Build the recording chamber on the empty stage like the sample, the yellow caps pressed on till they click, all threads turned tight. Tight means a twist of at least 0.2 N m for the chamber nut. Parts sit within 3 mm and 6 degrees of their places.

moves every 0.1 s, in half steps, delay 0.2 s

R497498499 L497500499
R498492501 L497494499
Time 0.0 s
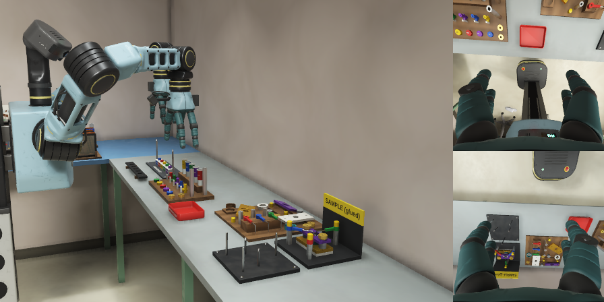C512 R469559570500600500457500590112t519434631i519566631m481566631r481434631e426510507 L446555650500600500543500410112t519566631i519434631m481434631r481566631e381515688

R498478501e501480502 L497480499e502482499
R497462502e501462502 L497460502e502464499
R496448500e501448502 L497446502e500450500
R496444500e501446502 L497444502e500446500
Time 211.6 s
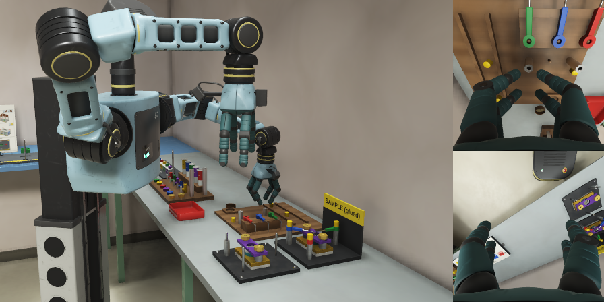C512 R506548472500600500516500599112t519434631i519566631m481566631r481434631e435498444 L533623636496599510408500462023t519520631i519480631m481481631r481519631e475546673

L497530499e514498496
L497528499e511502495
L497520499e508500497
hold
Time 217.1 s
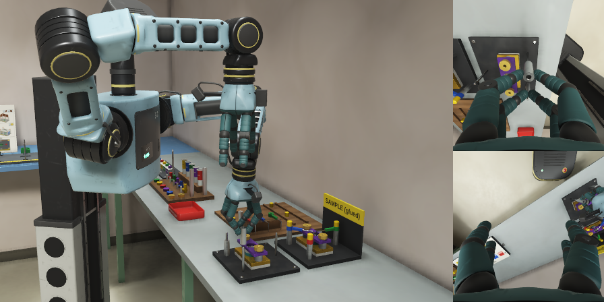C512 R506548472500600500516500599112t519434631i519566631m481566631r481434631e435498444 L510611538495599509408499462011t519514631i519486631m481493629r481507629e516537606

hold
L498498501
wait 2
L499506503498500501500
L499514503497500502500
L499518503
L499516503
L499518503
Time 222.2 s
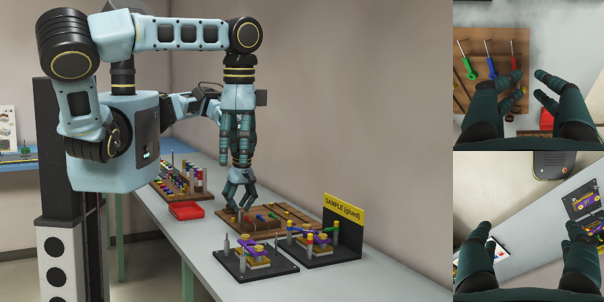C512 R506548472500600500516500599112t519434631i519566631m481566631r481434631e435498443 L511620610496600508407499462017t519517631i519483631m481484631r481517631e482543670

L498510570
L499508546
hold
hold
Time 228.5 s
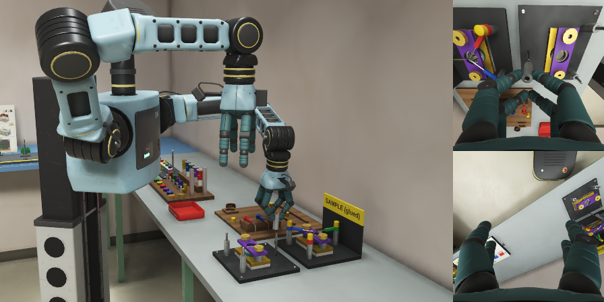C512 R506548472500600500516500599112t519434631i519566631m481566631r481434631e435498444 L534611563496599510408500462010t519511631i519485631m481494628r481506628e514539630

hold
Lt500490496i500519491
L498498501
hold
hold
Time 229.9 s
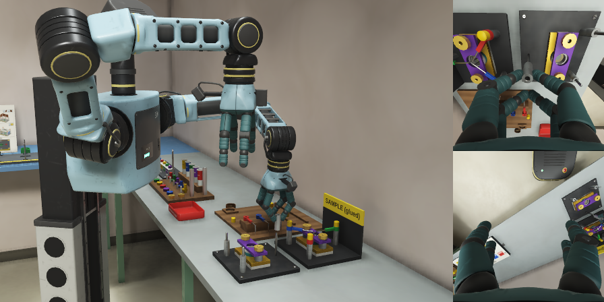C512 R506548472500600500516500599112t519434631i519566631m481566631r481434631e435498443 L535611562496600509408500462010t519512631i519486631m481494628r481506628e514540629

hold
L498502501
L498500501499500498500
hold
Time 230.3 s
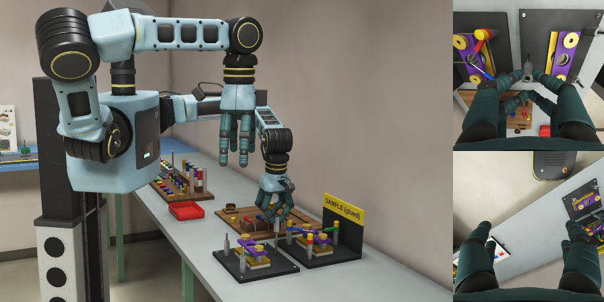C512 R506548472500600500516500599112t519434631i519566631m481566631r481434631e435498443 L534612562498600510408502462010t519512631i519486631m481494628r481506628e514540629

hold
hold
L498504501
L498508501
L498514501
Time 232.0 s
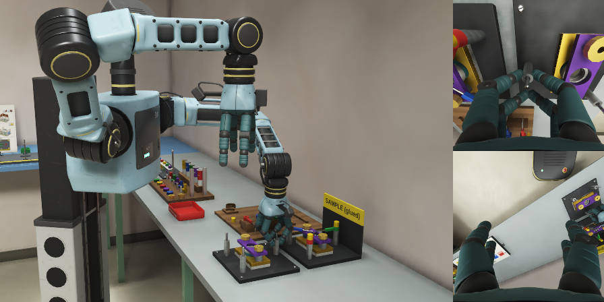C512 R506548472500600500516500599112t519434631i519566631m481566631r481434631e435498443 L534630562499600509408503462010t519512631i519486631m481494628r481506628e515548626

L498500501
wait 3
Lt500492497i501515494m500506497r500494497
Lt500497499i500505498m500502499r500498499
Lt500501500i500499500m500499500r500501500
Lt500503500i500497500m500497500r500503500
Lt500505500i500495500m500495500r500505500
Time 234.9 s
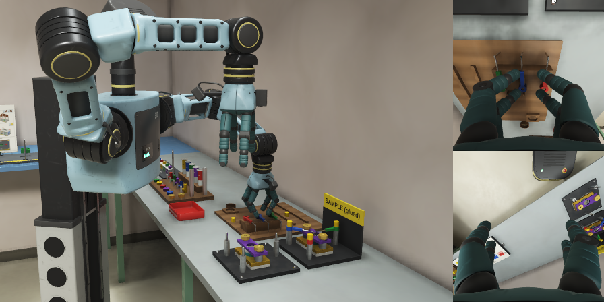C512 R506548472500600500516500599112t519434631i519566631m481566631r481434631e435498444 L528624611498600509407501462025t519521631i519480631m481480631r481521631e490544665

L494498535
hold
hold
L498498501500500500500
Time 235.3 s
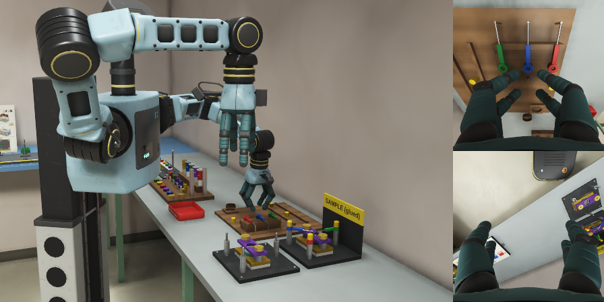C512 R506548472500600500516500599112t519434631i519566631m481566631r481434631e435498444 L526623621496599510407500462025t519521631i519480631m481480631r481521631e480545671

hold
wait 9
L499512498
L499522498
L497528499
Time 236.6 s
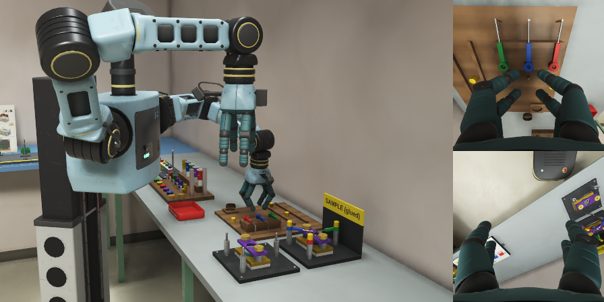C512 R506548472500600500516500599112t519434631i519566631m481566631r481434631e435498444 L526623621496599510407500462025t519521631i519480631m481480631r481521631e480545671

L497526499
L498522501
L498520501
hold
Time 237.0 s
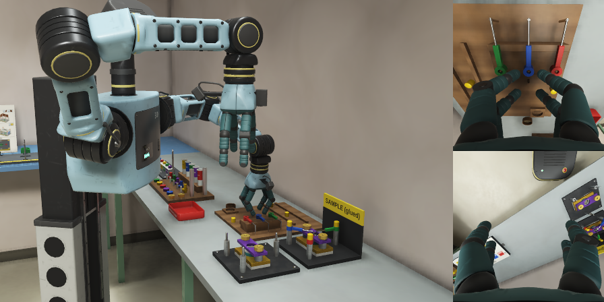C512 R506548472500600500516500599112t519434631i519566631m481566631r481434631e435498444 L526628621496599510407500462025t519521631i519480631m481480631r481521631e481546670

hold
hold
Lt500494500i500505500m500506500r500494500
Lt500490500
Lt500495500i500505500
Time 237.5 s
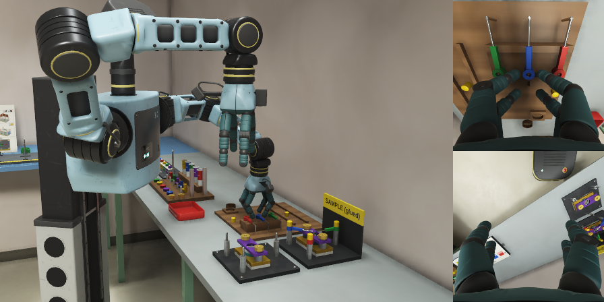C512 R506548472500600500516500599112t519434631i519566631m481566631r481434631e435498444 L526629621496599510407500462025t519521631i519480631m481480631r481521631e481547670

Lt500495500i500505500m500506500r500494500
Lt500498499i500504499m500503499r500497499
Lt500493497i500510496m500509496r500491496
Lt500490496i500515494m500513494r500487494
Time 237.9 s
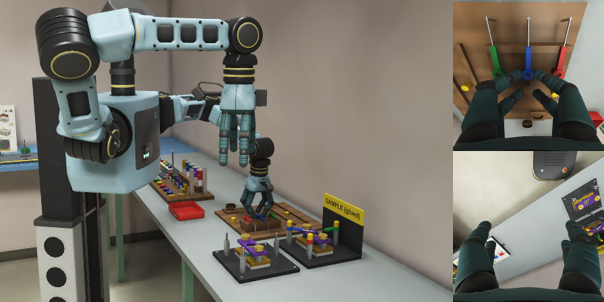C512 R506548472500600500516500599112t519434631i519566631m481566631r481434631e435498444 L526629621496599510407500462016t519515631i519483632m481486631r481515631e481547670

Lt500489496i500517493m500513494r500487494
Lt500489496
L499492498
L498486497500498500500
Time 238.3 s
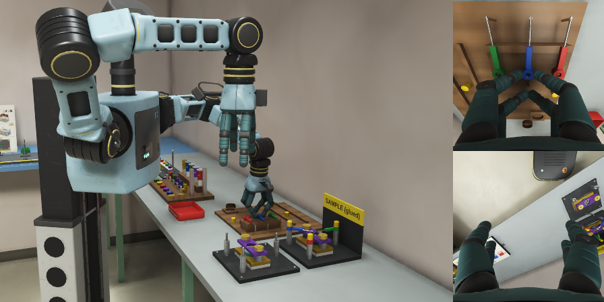C512 R506548472500600500516500599112t519434631i519566631m481566631r481434631e435498444 L526630621496599510407500462013t519514631i519485631m481494628r481506628e481547670

L494478490500496500500
L487474475500490500500
Re503500501 L473474446500482500500e525486487
L460474419500472500500
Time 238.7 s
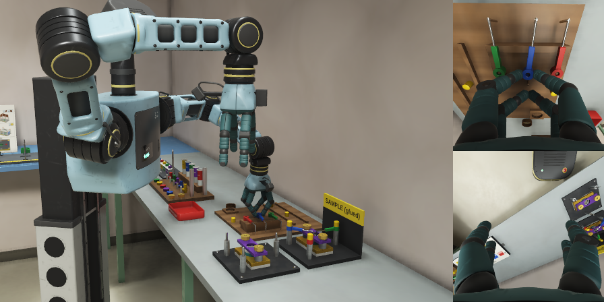C512 R506548472500600500516500599112t519434631i519566631m481566631r481434631e435498444 L526628621496599510408500461012t519513631i519485631m481494628r481506628e481546670

L450474399500464500500
L444474386500460500500
L440474381500458500500
L439474380498456501500
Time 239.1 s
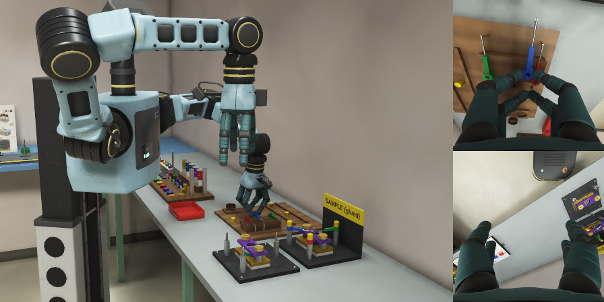C512 R506548472500600500516500599112t519434631i519566631m481566631r481434631e435498444 L521624610495599509414501449012t519513631i519485631m481494628r481506628e486544667

L439474380498456501500e575488421
L439474380498456501500e572490416
L439474380498456501500e570488405
L440474381498458501500e563492402
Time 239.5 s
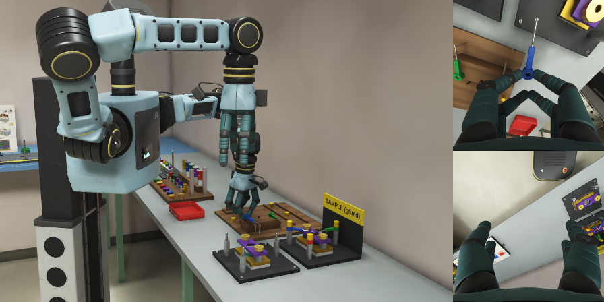C512 R506548472500600500516500599112t519434631i519566631m481566631r481434631e435498444 L511619590493599508429501430012t519513631i519485631m481494628r481506628e498543657

L443476389498460501500e554492403
L450486404498466501500
L466500432498476501500
L480514461498486501500
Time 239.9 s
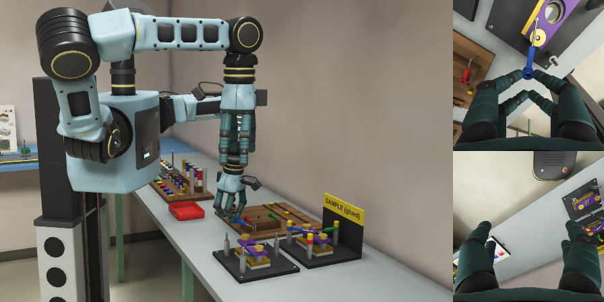C512 R506548472500600500516500599112t519434631i519566631m481566631r481434631e435498444 L502615570491599507448501415012t519513631i519485631m481494628r481506628e509541640

L489516483497492499500
L495510496
hold
hold
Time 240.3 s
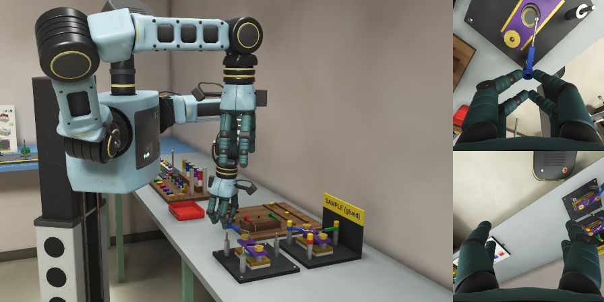C512 R506548472500600500516500599112t519434631i519566631m481566631r481434631e435498444 L497616561491599505458501409012t519513631i519485631m481494628r481506628e513542631

hold
hold
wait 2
L497502499501488497500
L495504496500478496500
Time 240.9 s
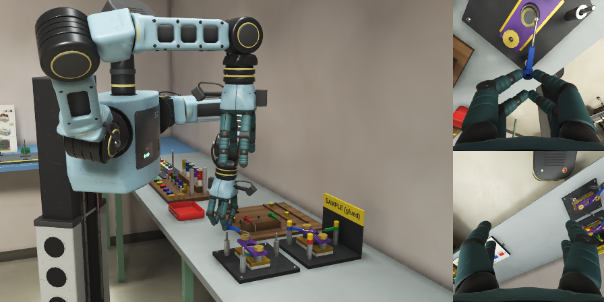C512 R506548472500600500516500599112t519434631i519566631m481566631r481434631e435498444 L497617561491599505458500409012t519513631i519485631m481494628r481506628e513542631

L495508496498476494500
L495510496500482496500
L496510498500490496500
L497506499
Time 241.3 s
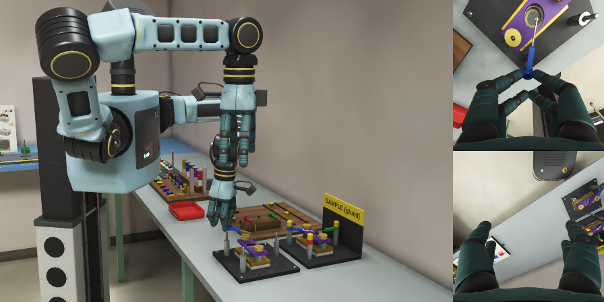C512 R506548472500600500516500599112t519434631i519566631m481566631r481434631e435498444 L497618560493600503468501405012t519513631i519485631m481494628r481506628e513543631

hold
hold
L499502503
L499506503500498500500
L499512503
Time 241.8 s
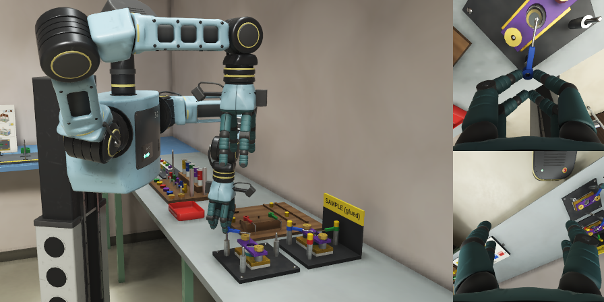C512 R506548472500600500516500599112t519434631i519566631m481566631r481434631e435498444 L497619560494600503471501404012t519513631i519485631m481494628r481506628e514543630

L498516501
L498522501
L498528501
L498526501
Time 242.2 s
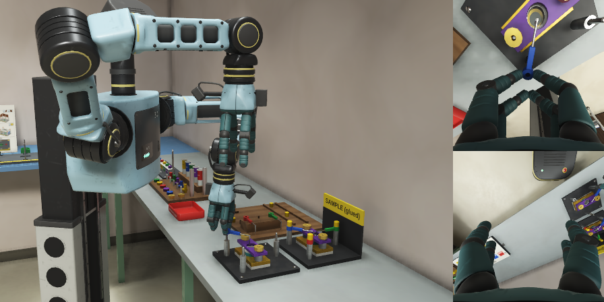C512 R506548472500600500516500599112t519434631i519566631m481566631r481434631e435498444 L497620560494600503472501404012t519513631i519485631m481494628r481506628e514544630

L498520501
L498510501
hold
hold
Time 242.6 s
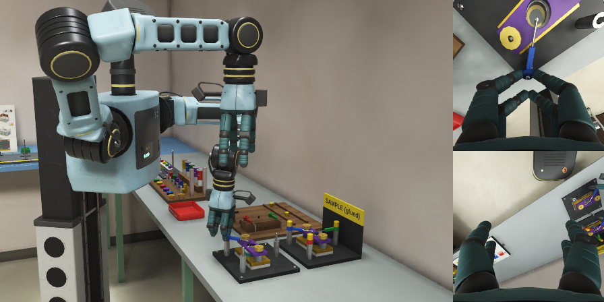C512 R506548472500600500516500599112t519434631i519566631m481566631r481434631e435498444 L497625560494600504472502404012t519513631i519485631m481494628r481506628e514547629

hold
Lt500495498i500509497m500504498r500496498
Lt500499500i500501500m500501500r500501500
Lt500502500i500498500m500498500r500502500
Lt500504500i500496500m500496500r500504500
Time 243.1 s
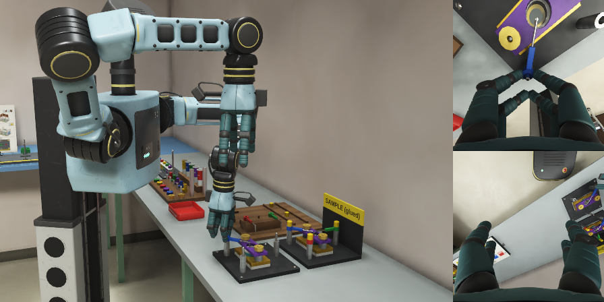C512 R506548472500600500516500599112t519434631i519566631m481566631r481434631e435498444 L497625560494600503472501404012t519513631i519485631m481494628r481506628e514547629

Lt500506500i500494500m500491501r500508501
Lt500506500m500490502r500509502
Lt500504500i500498500m500490502r500509502
Lt500501500m500493502r500507502
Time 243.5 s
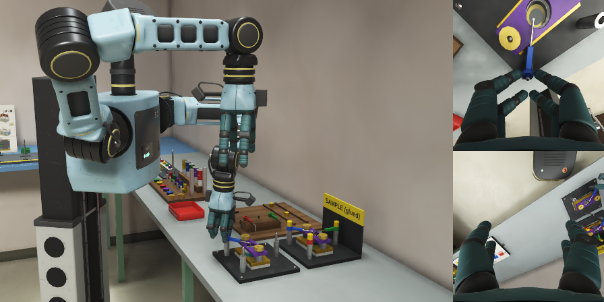C512 R506548472500600500516500599112t519434631i519566631m481566631r481434631e435498444 L497625560494600503472501404020t519517631i519481631m481490628r481510628e514547629

L499490503
L498472504500502500500i500501500
L503452515500506500500
L510434534498516501500m500499500
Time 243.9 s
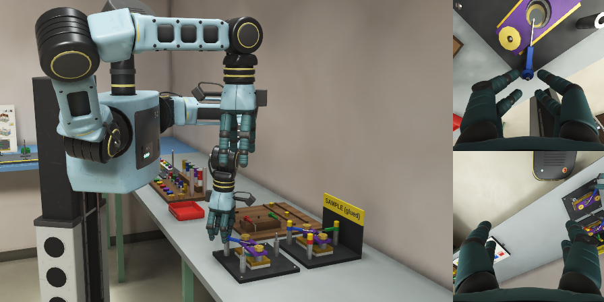C512 R506548472500600500516500599112t519434631i519566631m481566631r481434631e435498444 L497625560494600503472501404026t519521631i519478631m481481631r481519631e514547629

L518442562499528503500
L528464591499540503500r500501500
L535494613501550502500e441490604
L538512623501554502500e431498606
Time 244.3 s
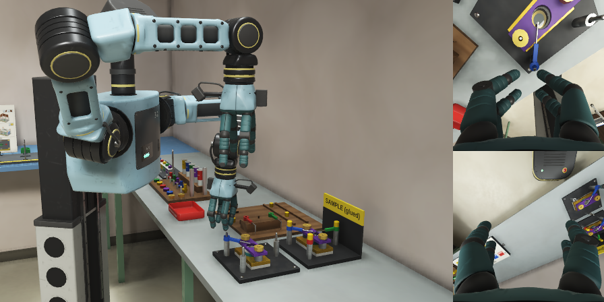C512 R506548471500600500516500599112t519434631i519566631m481566631r481434631e435498444 L498616564494600503465501406025t519520631i519479631m481480631r481520631e511542636

L538522625501556502500
L538524625504556502500
L538526625504556502500
L538526625504556502500
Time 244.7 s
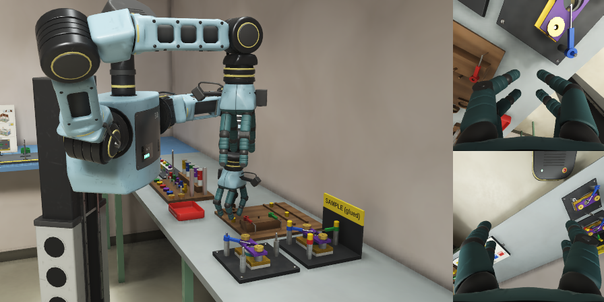C512 R506548472500600500516500599112t519434631i519566631m481566631r481434631e435498444 L505616583494600505439500420025t519520631i519479631m481480631r481521631e500541654

L536526619503554501500
L533524610503548501500
L527520590503540501500
L519514566503530501500
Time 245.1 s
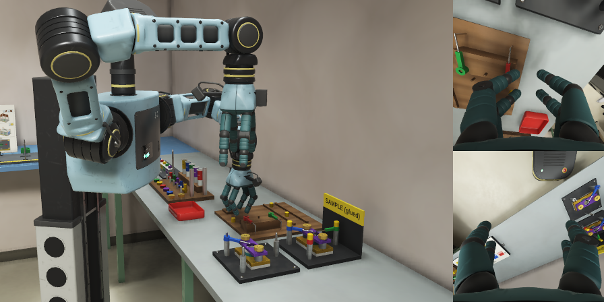C512 R506548472500600500516500599112t519434631i519566631m481566631r481434631e435498444 L511620604494600507417499444025t519520631i519479631m481480631r481521631e486544667

L512508540503520501500
L506504520
hold
hold
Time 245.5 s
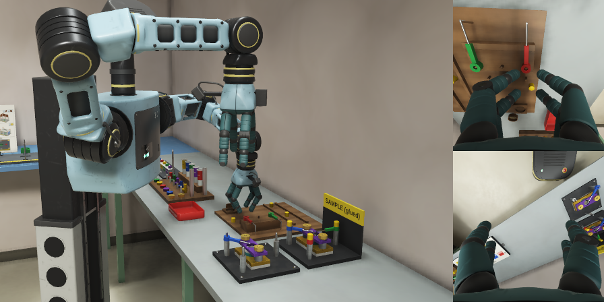C512 R506548472500600500516500599112t519434631i519566631m481566631r481434631e435498444 L515623616495599509408499461025t519520631i519479631m481480631r481521631e477546672

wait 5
L499500498
hold
hold
hold
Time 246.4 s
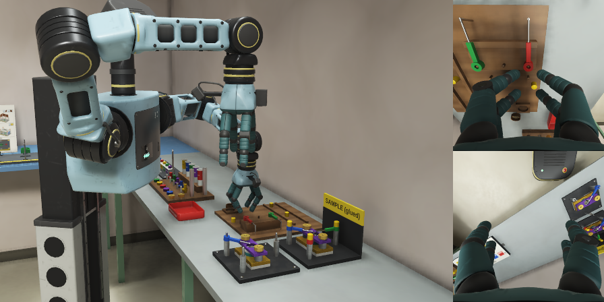C512 R506548472500600500516500599112t519434631i519566631m481566631r481434631e435498444 L515623617495599510407499462025t519520631i519479631m481480631r481521631e477546672

hold
L497498499
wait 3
L498510501
L497520499501500497500
L497526499
L497526499
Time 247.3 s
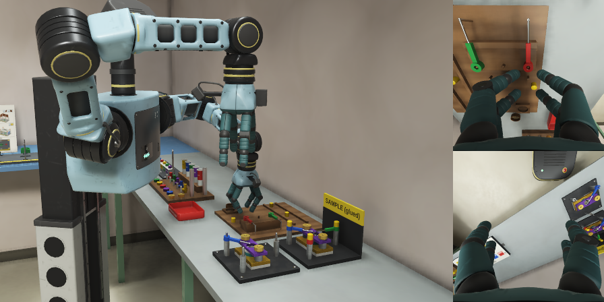C512 R506548472500600500516500599112t519434631i519566631m481566631r481434631e435498444 L515624617495599510407499462025t519520631i519479631m481480631r481521631e477546672

L500522500
L500518500
L497512499
hold
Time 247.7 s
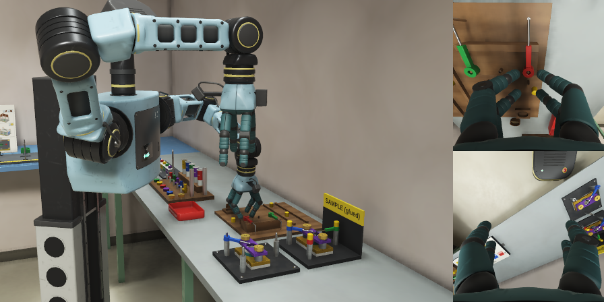C512 R506548472500600500516500599112t519434631i519566631m481566631r481434631e435498444 L515628617496599510407500462025t519520631i519479631m481480631r481521631e478547672

hold
hold
Lt500495500i500506500m500505500r500495500
Lm500509500r500490500
Lt500495500m500504500r500493500
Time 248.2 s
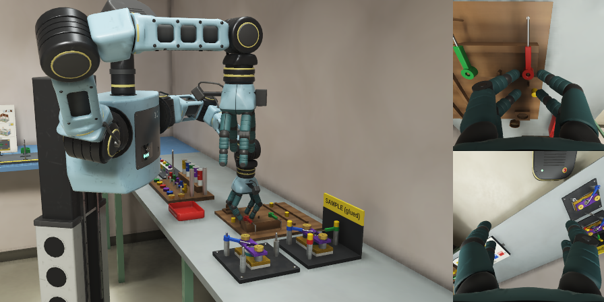C512 R506548472500600500516500599112t519434631i519566631m481566631r481434631e435498444 L515629617497599510407501462025t519520631i519479631m481480631r481521631e478547671

Lt500495500i500506500m500504500r500495500
L498500501t500495500i500506500m500504500r500497500
Lt500499500i500502499m500502500r500499500
Lt500496498i500508497m500505498r500494498
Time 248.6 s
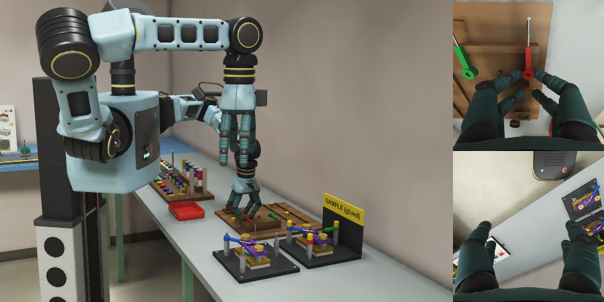C512 R506548472500600500516500599112t519434631i519566631m481566631r481434631e435498444 L515629617497599510407501462016t519515631i519482632m481486631r481513631e478547671

Lt500492496i500514494m500510495r500489495
Lt500489495i500518492m500514493r500485493
L498492501t500490496i500517493m500511495
L499484498500498500500t500490496i500517493m500509496
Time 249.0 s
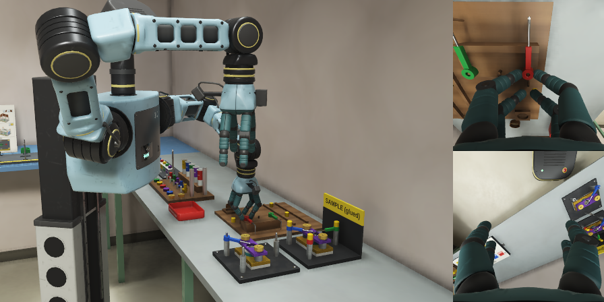C512 R506548472500600500516500599112t519434631i519566631m481566631r481434631e435498444 L515630617497599510407501462014t519514631i519484631m481491629r481508630e478547671

L499478487500490500500
L498476471500478500500
Re503500501 L495478441500454500500e549484473
L494480413500432500500
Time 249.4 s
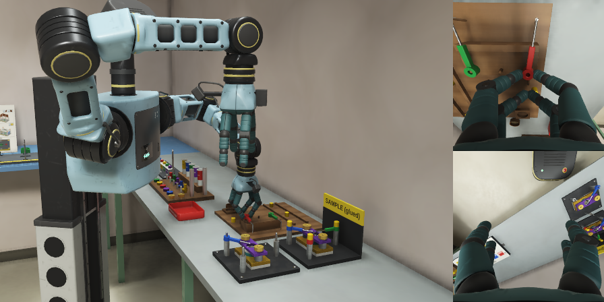C512 R506548472500600500516500599112t519434631i519566631m481566631r481434631e435498444 L515628617496599510408500461012t519513630i519485631m481494628r481505628e478547672

L492480388500414500500
L489480376498404501500
L489480369498398501500
L489480369497396499500e579492416
